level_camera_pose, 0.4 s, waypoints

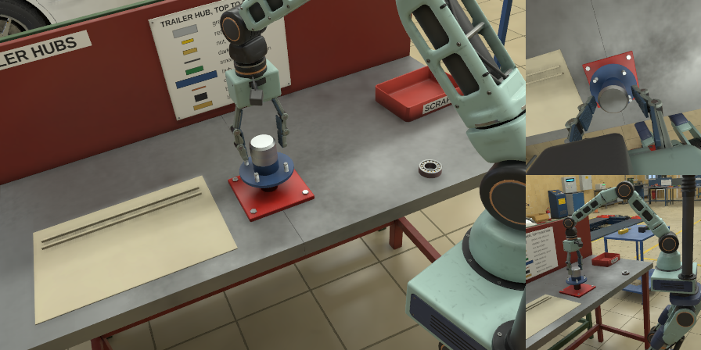R -84 632 899, -1 100 1, 93 0 37, 80. Base. Camera 1619, -8 62 78, 99 13 0
R479658475499600501593500537080 B500500500

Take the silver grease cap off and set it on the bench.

R479658475499600501593500537040 B499500500
